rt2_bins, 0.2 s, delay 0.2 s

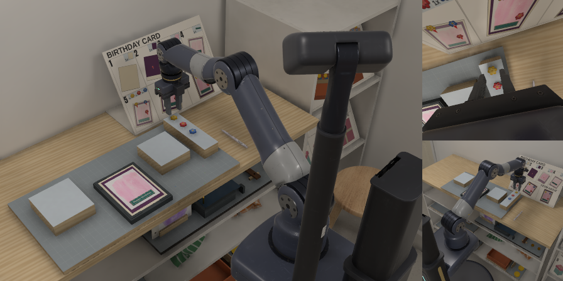R 677 -104 99, 1 -1 -100, -6 -100 1, 33. Base. Camera -430 838 1152, 54 -55 -64, -71 -70 0

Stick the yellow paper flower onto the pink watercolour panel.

0 128 129 123 128 128 128 179 128 128 128
